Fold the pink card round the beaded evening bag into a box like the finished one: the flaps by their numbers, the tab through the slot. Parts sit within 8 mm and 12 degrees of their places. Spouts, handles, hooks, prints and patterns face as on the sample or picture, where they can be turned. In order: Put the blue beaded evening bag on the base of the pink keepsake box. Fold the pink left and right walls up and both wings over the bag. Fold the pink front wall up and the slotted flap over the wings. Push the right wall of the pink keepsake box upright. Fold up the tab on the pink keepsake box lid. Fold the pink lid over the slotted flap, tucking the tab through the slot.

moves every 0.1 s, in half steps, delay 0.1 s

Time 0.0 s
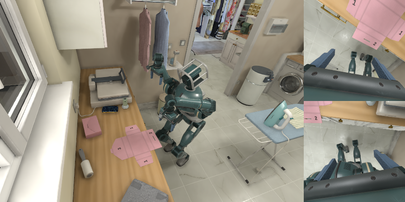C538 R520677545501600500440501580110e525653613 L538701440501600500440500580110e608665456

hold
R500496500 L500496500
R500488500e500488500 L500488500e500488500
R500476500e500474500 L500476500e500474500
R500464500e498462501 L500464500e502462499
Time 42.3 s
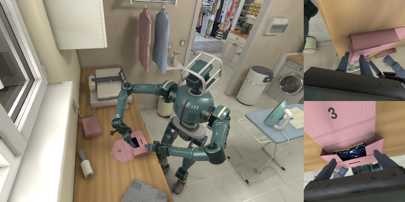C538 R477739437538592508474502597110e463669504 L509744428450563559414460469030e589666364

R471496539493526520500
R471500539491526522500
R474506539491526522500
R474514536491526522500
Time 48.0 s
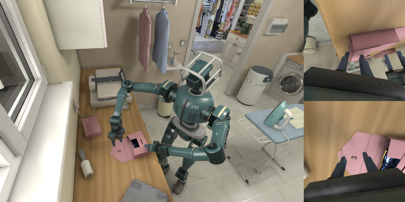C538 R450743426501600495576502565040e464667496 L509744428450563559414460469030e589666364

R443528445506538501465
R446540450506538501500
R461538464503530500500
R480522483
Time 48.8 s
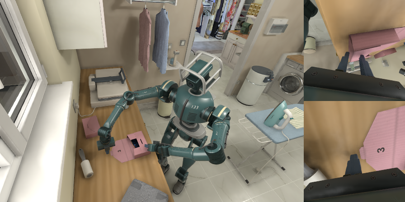C538 R437751414500600500592500539000e469675479 L509744428450563559414460469030e589666364

R504516502
R504526502
R500526500
R500518500
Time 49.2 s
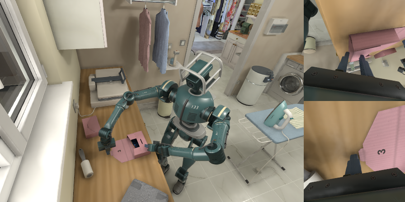C538 R438754415500600500592500539000e469676479 L509744428450563559414460469030e589666364

hold
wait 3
R497506500
R497510500
hold
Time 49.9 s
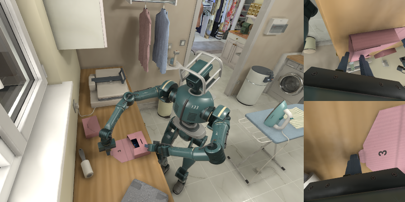C538 R438756415500600500592500539000e469677479 L509744428450563559414460469030e589666364

hold
R500506503495502514500
R502502506490502527500
R509502508488502531500e485456541
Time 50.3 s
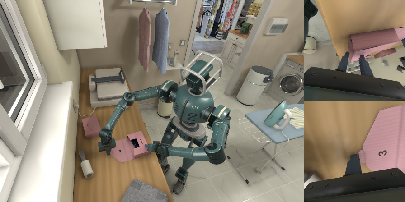C538 R438755415493600497592507538000e467674483 L509744428450563559414460469030e589666364

R512500509487502529500e489462533
R512496506487500529500
R511490505489500528500e493484528
R511486502492500516500e494494519
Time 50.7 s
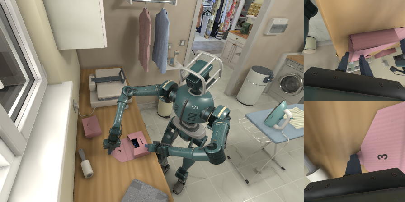C538 R440754416471595488588531536000e465668489 L509744428450563559414460469030e589666364

R512488503498500501500e497498512
R514496502505498484500e499506498
R514502502513498471500e501514492
R514508502516500464500
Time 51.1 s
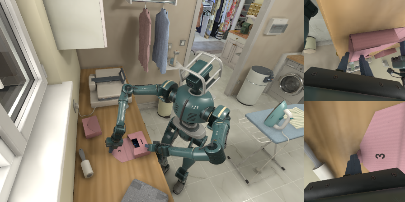C538 R441752417469594488588533535000e465667491 L509744428450563559414460469030e589666364

R517510503514500462500
R517514503512498466500
R514514502510498473500
R511516502505500484500
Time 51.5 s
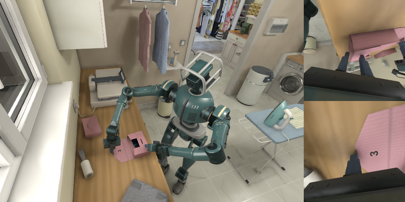C538 R444753417493600497592508537000e466672487 L509744428450563559414460469030e589666364

R508514501502500493500
R498504497
R488494494
R481496491
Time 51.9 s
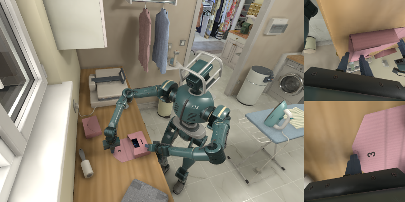C538 R445754418500600500593500538000e466674485 L509744428450563559414460469030e589666364

R478502491
R485512493
R495514496
R504512502
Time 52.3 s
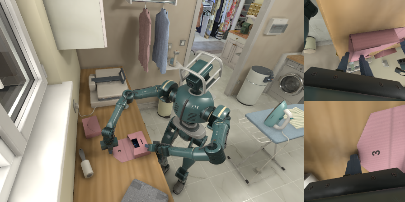C538 R442755416500600500593500538000e467675482 L509744428450563559414460469030e589666364

R511506505
R509504506
hold
hold
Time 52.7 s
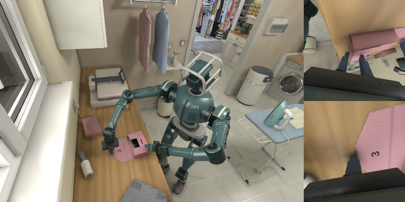C538 R443756417499600499593501538000e467675484 L509744428450563559414460469030e589666364

R505492504
R506480505
R509468506504502492500
R515462507507502485500
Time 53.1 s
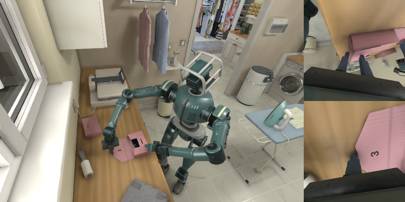C538 R443753417499600499593501537000e466674485 L509744428450563560413460469030e589666364

R522458506509500481500
R529458509509498478500
R535464511509498476500
R541474512510498473500
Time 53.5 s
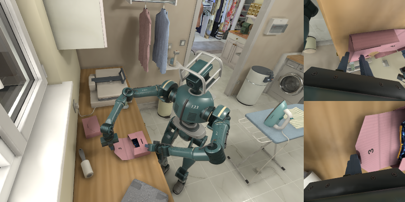C538 R446743419511599504593488536000e467670484 L509744428450563560413461469030e589666364

R542482514511498475500
R542490514509498476540
R542496514509498478540
R537494513507500480540
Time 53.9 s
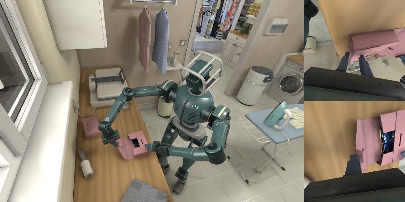C538 R454739422527596511589471536002e467671484 L509744428450563560413460469030e589666364

R535486514507500482540
R535488514507500485540
R536492516506500488540
R536500516505500489540e496492515
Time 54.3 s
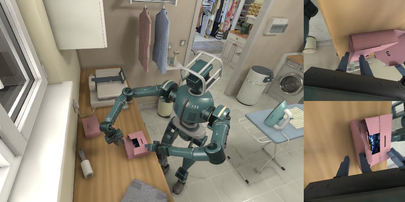C538 R462736425537592515585460534038e466671486 L509744428450563560413460469030e589666364

R537510517505500489537e496496515
R536518516503500490500e495506514
R532528514
R525534511
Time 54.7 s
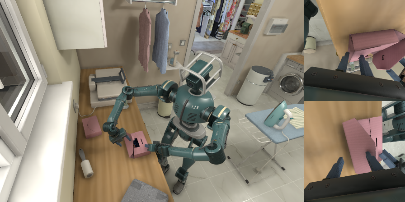C538 R469738428543589516583454533070e465671488 L509744428450563560414460469030e589666364

R522536509
R520532510500498500488
R525516511500498503500
R529500513499500506479
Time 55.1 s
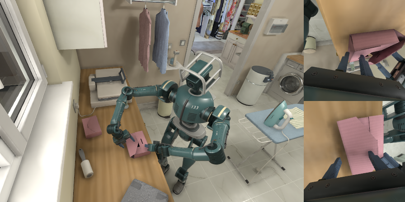C538 R474744430543589517582454533077e465673491 L509744428450563559414460469030e589666364

R523496511499500506500
R515502507500500503491
R508506504
R507508502
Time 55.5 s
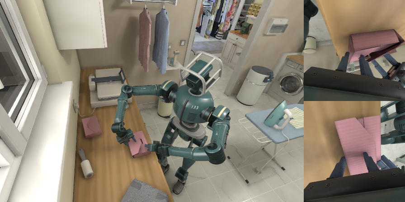C538 R479744432540590516584457533051e464672494 L509744428450563559414460469030e589666364

hold
hold
hold
R503504500498502501500
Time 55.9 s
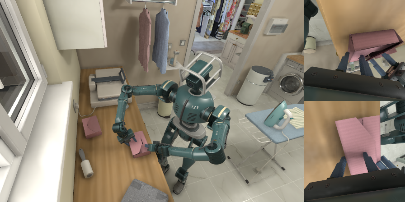C538 R480744432540590516584457533051e464672494 L509744428450563559414460469030e589666364

R506506501498506504500
R503508500498504507500
R500508500497502510500
R499508498497500510500
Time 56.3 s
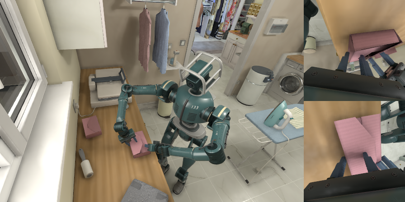C538 R481745432537592513586461532051e463671496 L509744428450563559414460469030e589666364

R499506498497500510500
R500506500497500510500
R503506500496500508500
R503508500498500504500
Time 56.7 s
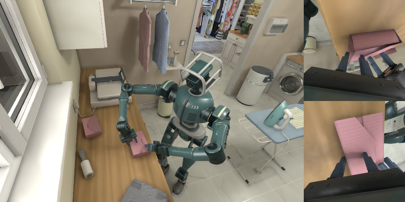C538 R481746432530595511589468533051e463670497 L509744428450563559414460469030e589666364

R500510500
R499508498501500502500
R499508498
hold
